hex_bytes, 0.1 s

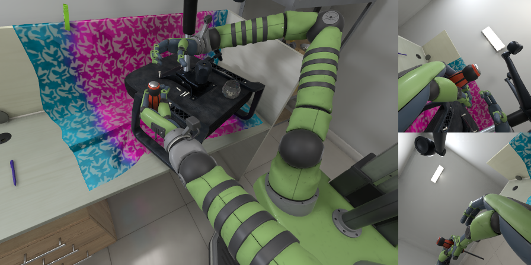R -49 289 516, -10 0 -100, -100 0 10, 58, tips 15 5 146, 23 77 144, 6 77 144. L -57 322 417, 7 0 100, 100 0 -7, 0, tips 15 -40 147, 23 -49 142, 6 -43 142. Camera 785, 8 76 65, 99 -11 0

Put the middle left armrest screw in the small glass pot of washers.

7DA7F87F97F37BB7F588B7F88328058007E08008017DD801800800800800800800FFF800800800800800800800800800
